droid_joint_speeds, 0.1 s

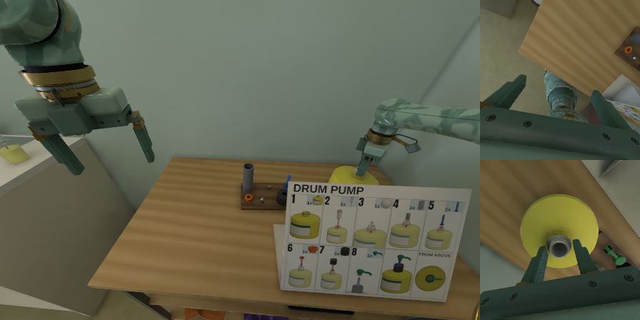R joints 134 71 -142 73 133 -92 -14, 463 -586 156, -1 -1 -100, -60 80 0, 44. L joints 139 30 -108 97 160 -110 97, 458 129 363, 0 0 -100, 0 -100 0, 110. Torso joints 297. Base. Camera 165 -26 546, 76 -23 -61, -29 -96 0

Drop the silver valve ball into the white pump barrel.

[-0.01, 0.01, 0.01, 0.00, -0.01, -0.01, 0.01, 0.60, 0.00, 0.00, 0.00, 0.00, 0.00, 0.00, 0.00, 0.00, 0.001, 0.000, 0.000, 0.00]
